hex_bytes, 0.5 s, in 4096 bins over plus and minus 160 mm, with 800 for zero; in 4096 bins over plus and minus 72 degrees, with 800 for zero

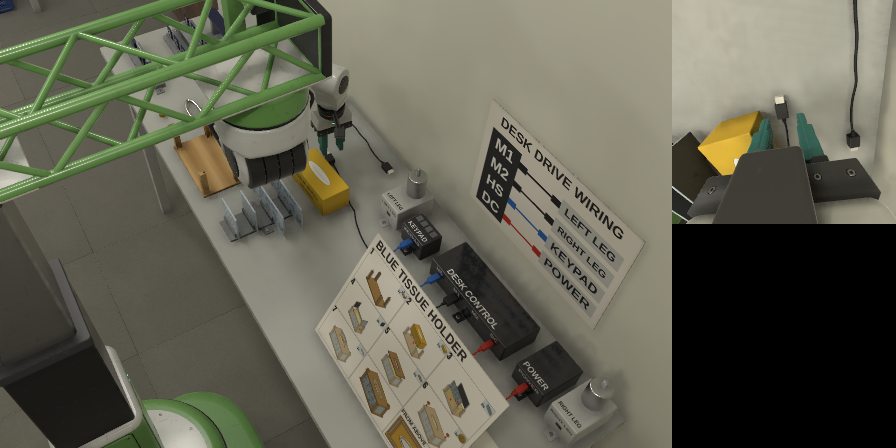R -8 1312 1290, 0 100 0, 91 0 42, 36. Base. Camera 1370, 0 79 62, 100 0 0

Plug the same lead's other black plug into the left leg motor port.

7F98099D38008008009EA800800800
